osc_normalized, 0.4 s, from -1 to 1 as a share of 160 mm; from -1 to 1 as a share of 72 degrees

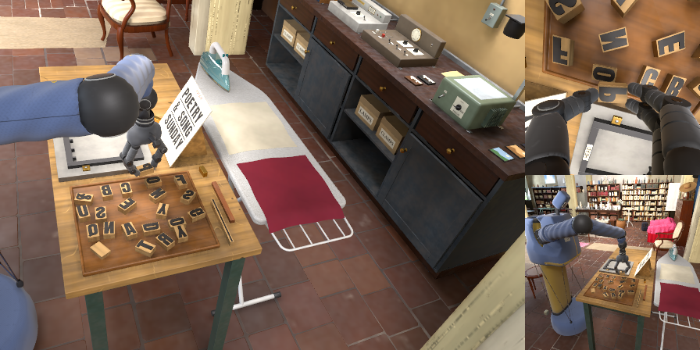R 723 -61 942, 1 0 -100, -97 -26 -1, 46, tips 0 -35 176, 15 34 178, -15 34 178. Base. Camera 506 -1172 1917, 40 65 -64, 91 -38 18

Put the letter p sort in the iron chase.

[-0.231, 0.585, -0.001, -0.006, 0.000, -0.124, 0.59, 0.000, 0.000, 0.000, 0.000, 0.000, 0.000, 0.000, 0.000, 0.000, 0.000, 0.000, 0.000]
